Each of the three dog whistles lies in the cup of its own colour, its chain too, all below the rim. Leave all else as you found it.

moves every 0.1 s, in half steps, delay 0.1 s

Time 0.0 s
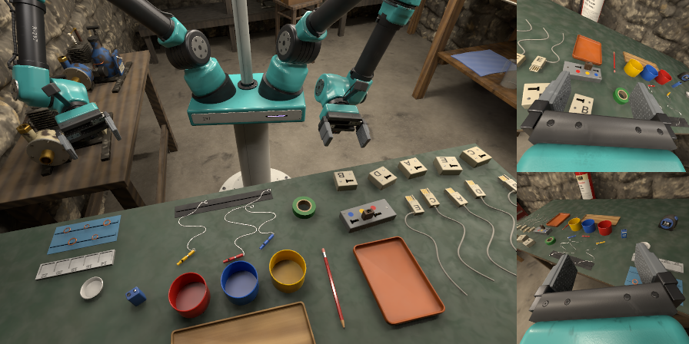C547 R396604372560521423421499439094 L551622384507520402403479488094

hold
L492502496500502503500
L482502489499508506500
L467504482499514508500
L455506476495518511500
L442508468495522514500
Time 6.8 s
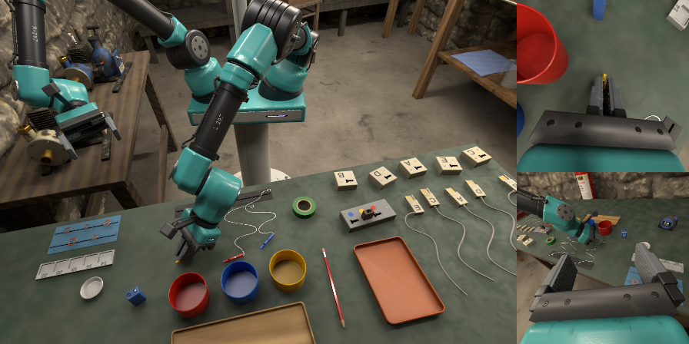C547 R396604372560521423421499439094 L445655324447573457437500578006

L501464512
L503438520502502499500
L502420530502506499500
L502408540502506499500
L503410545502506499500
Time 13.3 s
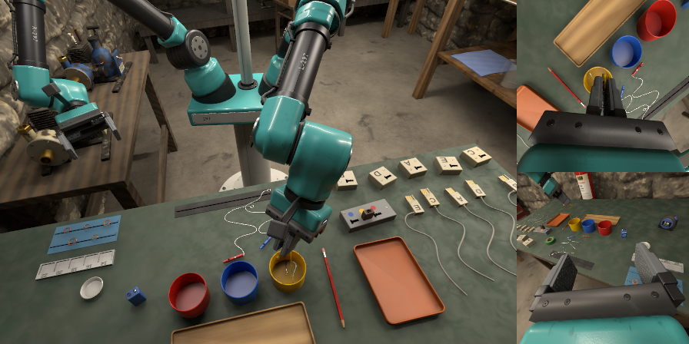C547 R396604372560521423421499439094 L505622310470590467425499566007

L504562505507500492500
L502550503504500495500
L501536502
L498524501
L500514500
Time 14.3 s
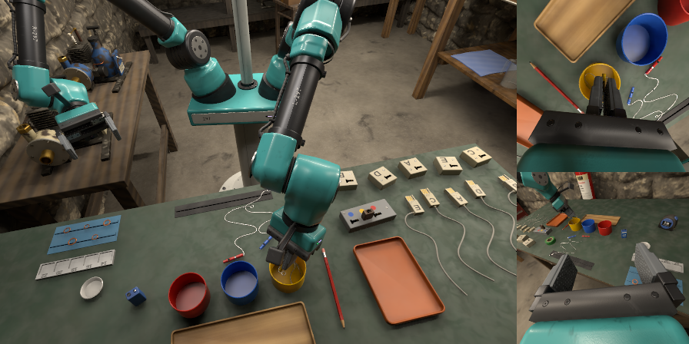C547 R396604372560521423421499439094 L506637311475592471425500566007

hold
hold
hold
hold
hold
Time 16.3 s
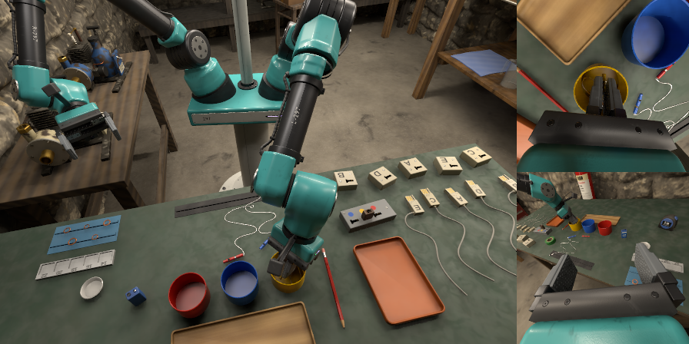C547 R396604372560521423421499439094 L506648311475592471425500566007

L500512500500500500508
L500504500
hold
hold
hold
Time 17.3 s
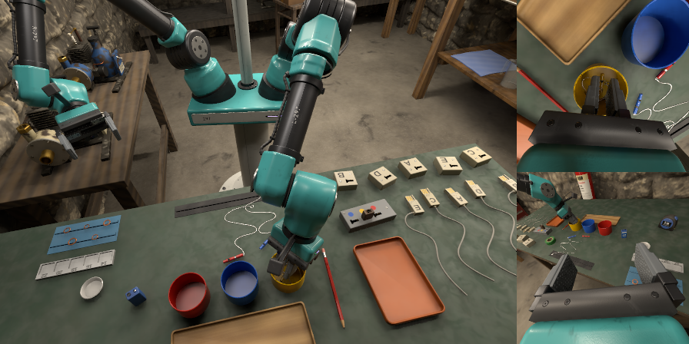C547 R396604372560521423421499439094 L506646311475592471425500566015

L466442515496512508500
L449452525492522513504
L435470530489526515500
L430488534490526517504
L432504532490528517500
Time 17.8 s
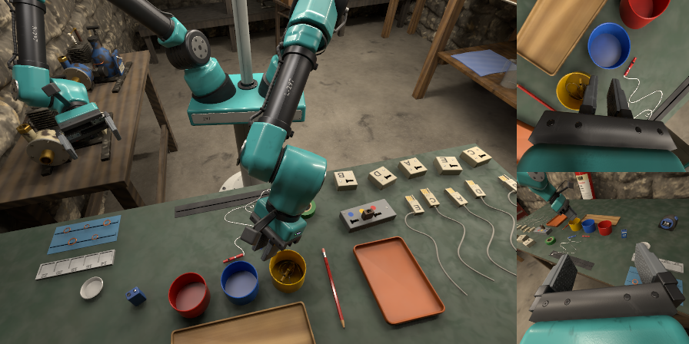C547 R396604372560521423421499439094 L493635316462587470437498577022

L434516531489528518503
L443532527489528518500
L453542524490526517500
L470550517492522513500
L483554510493518510500
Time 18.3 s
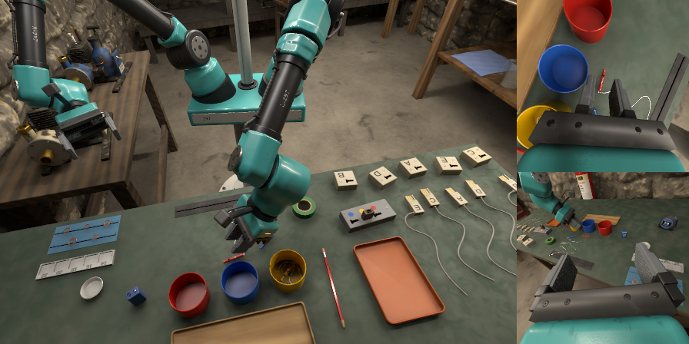C547 R396604372560521423421499439094 L478642323442577474458499591025

L494546505496510508500
L497534502
L500518500
hold
hold
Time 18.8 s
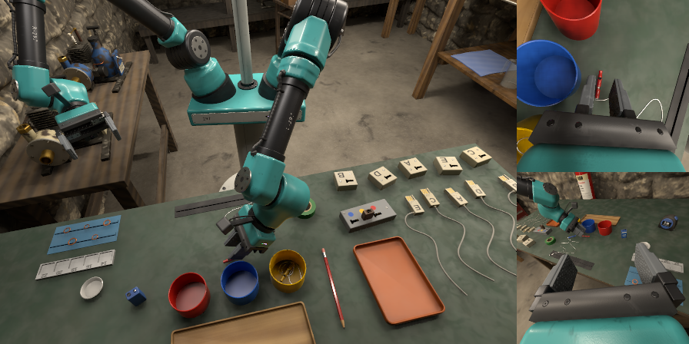C547 R396604372560521423421499439094 L476651324438574476464500593025

hold
L499502498
L496506498
L495508496500502500497
L495508494
L495508494
L494508495
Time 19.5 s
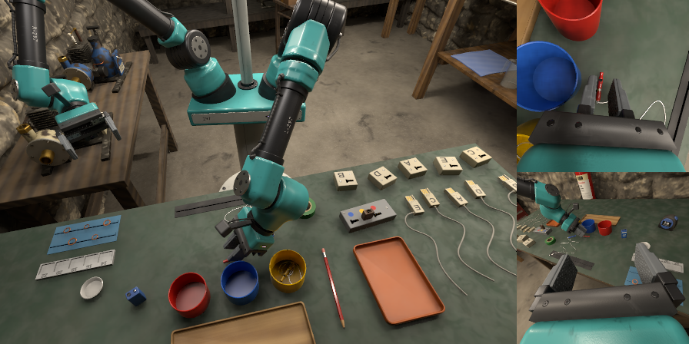C547 R396604372560521423421499439094 L475652323437574476464500593022

L495510496
L496512498
L499510498
L500510500
L500510500
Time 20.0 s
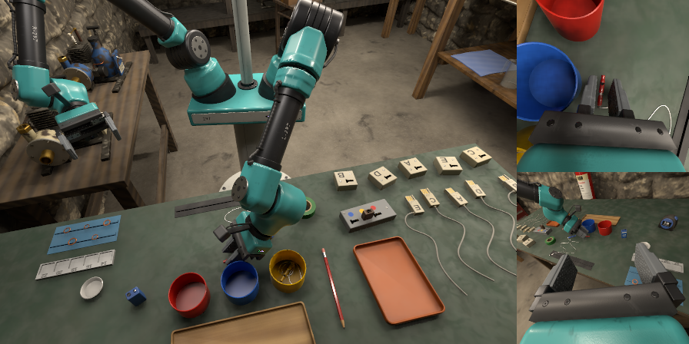C547 R396604372560521423421499439094 L474655322437574476464500593022

L500500500
hold
hold
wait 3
L500500500500500500478
hold
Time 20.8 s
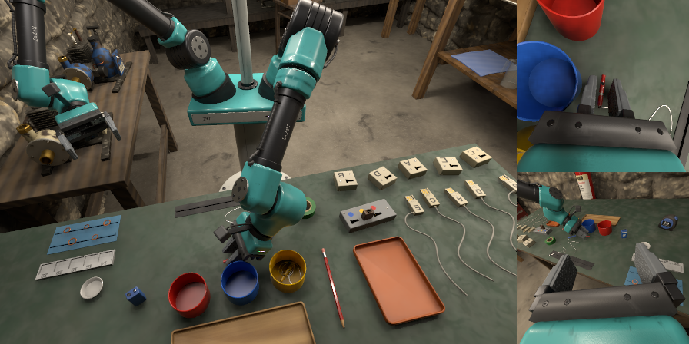C547 R396604372560521423421499439094 L474655322437574476464500593021

hold
hold
hold
hold
L500482507500498500500
L502460513500496500500
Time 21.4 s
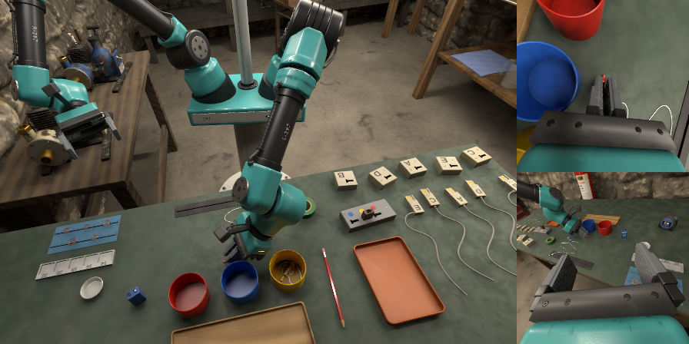C547 R396604372560521423421499439094 L474655322437574476464500593007

L504432519500492497500
L507416527500490497500
L508402539502488499500
L509402543502486499500
L511402546502484499500
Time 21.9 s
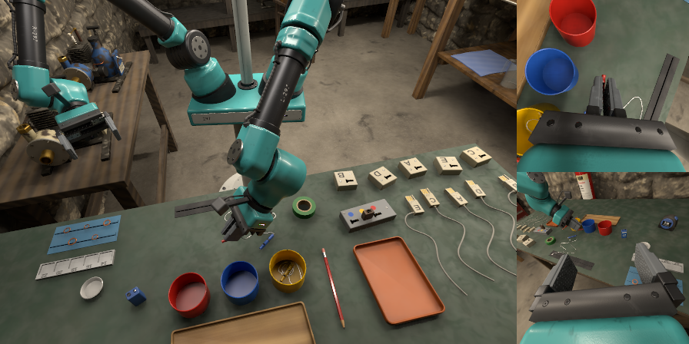C547 R396604372560521423421499439094 L475636329440575471457500590007

L511402549500482497500
L511402549500482497500
L511402549502482499500
L511402546502484499500
L509400543502486499500
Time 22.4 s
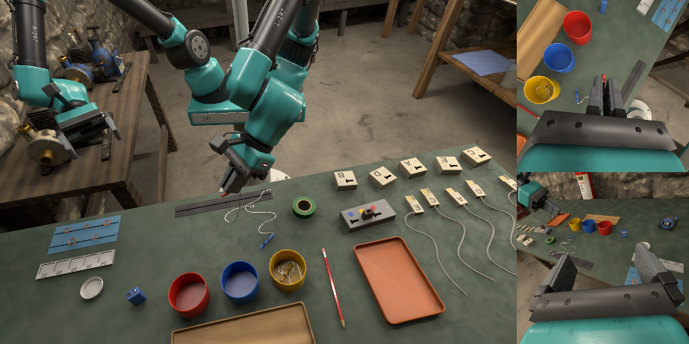C547 R396604372560521423421499439094 L478610342447576463443500582007

L506402532502488499500
L503402520502490499500
L496408501500494500500
L488410484
L482418469498498501500
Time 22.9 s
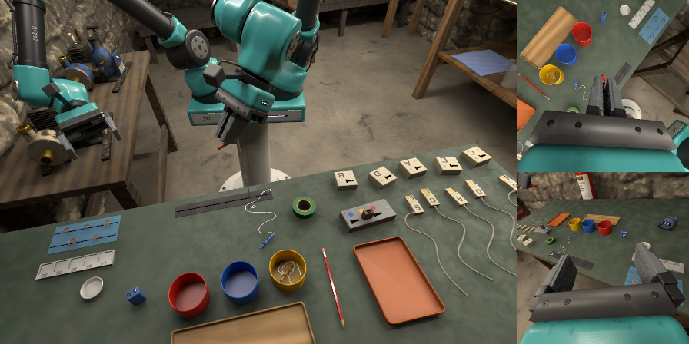C547 R396604372560521423421499439094 L479583349451577458435500576007

L475426459497500502500
L468440446495500506500
L463450436493500508500
L458460426491500509500
L454468420491500511500
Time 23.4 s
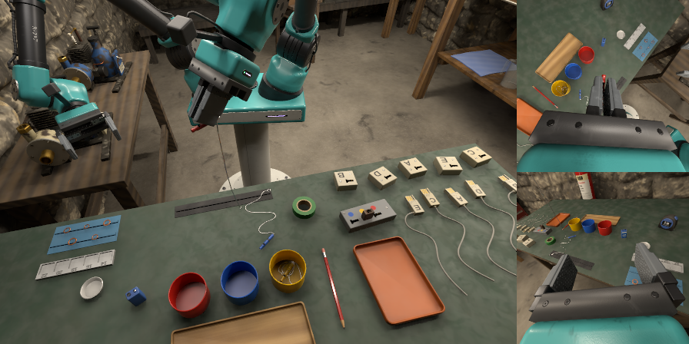C547 R396604372560521422421499439094 L472565336449574456434500575007

L452480414491500511500
L451490412491500511500
L453494415489500513500
L457496420489500513500
L461496427489498513500
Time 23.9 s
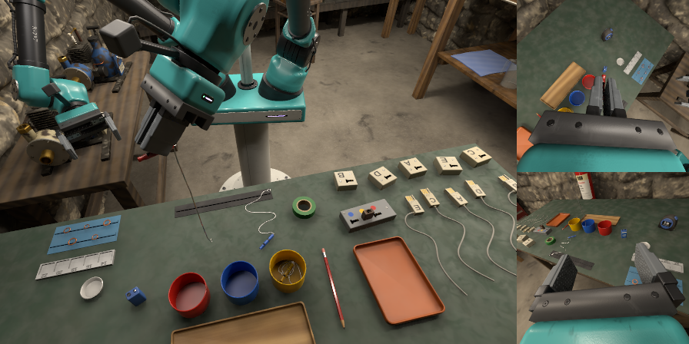C547 R396604372560521422421499439094 L460559314442565450435500576007

L467498438489498513500
L471496447488500511500
L475498456490500510500
L481498467491500509500
L488498477495500506500
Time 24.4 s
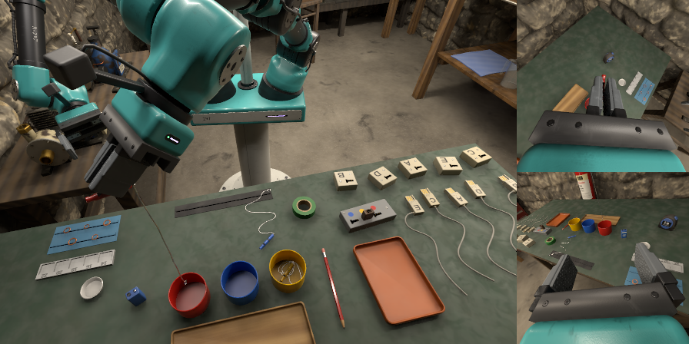C547 R396604372560521422421499439094 L452558297436553444434500575007

L493498488496500505500
L496500495498500504500
L500498497
hold
hold
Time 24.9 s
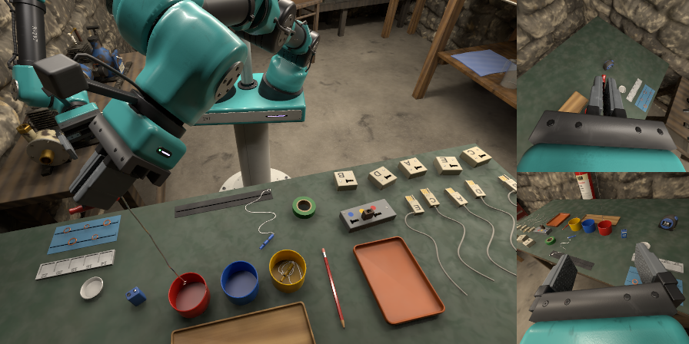C547 R396604372560521423421499439094 L450558294434549443434500576007

hold
hold
hold
hold
hold
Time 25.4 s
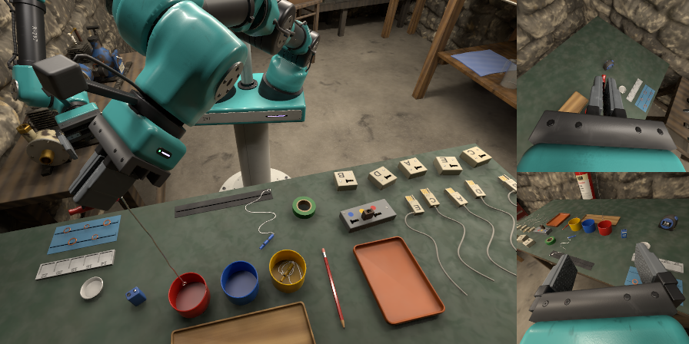C547 R396604372560521423421499439094 L450558294434549443434500575007

hold
hold
hold
hold
hold
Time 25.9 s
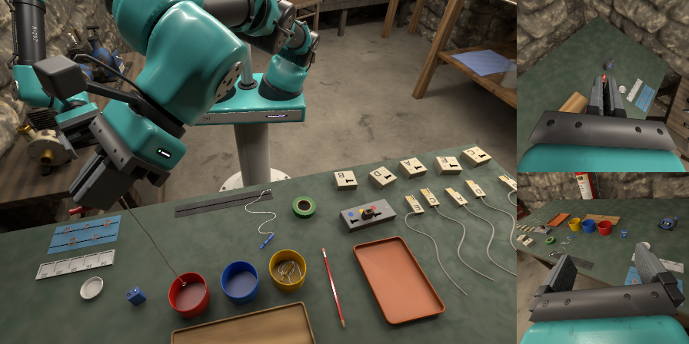C547 R396604372560521423421499439094 L450558294434549443434500575007

hold
hold
hold
hold
hold
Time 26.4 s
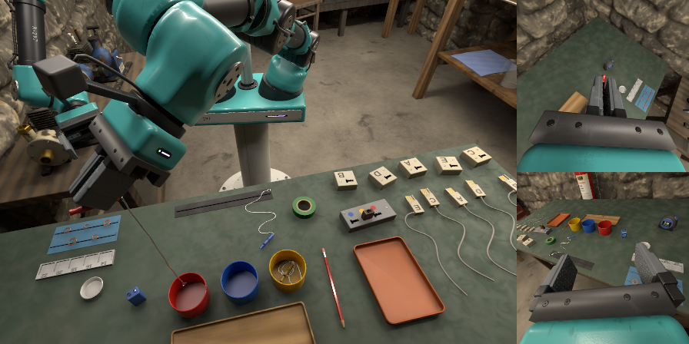C547 R396604372560521423421499439094 L450558294434549443434500575007

hold
hold
hold
L500512500
L500526500
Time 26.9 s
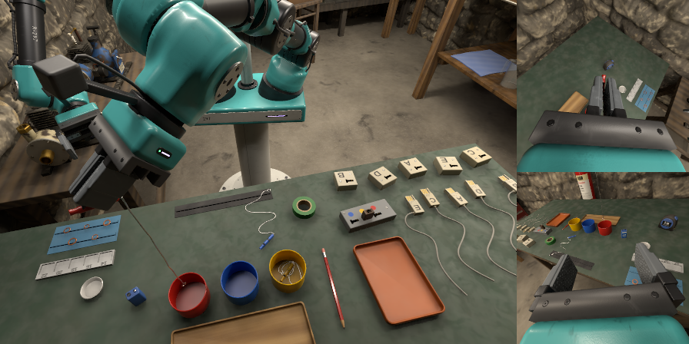C547 R396604372560521423421499439094 L450558294434549443434500575007

L501540502
L501550502
L500562500
L500572500502500499500
L500584500505498494500
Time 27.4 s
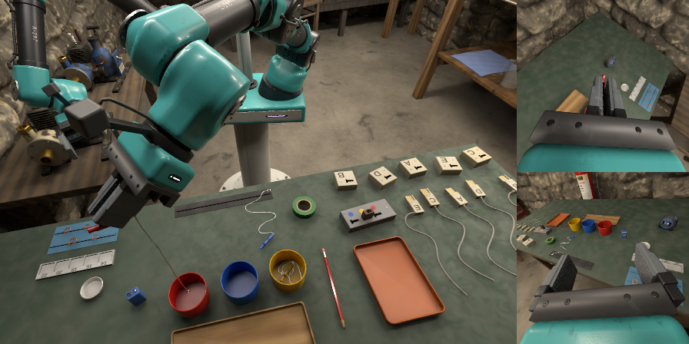C547 R396604372560521423421499439094 L450570294434549443434500575007

L499590498512496489500
L499594498519494481500
L502592499522492476500
L502588503524492475500
L505584506524490475500
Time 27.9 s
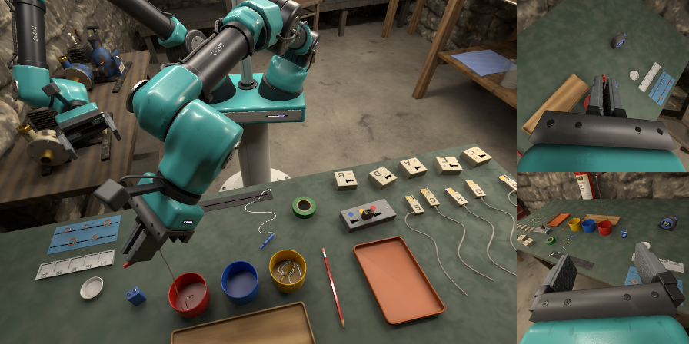C547 R396604372560521423421499439094 L450594294443564448431499573007

L504580509524490475500
L505580511524492475500
L508586514526492474500
L509586516524492475500
L507578512517494480500
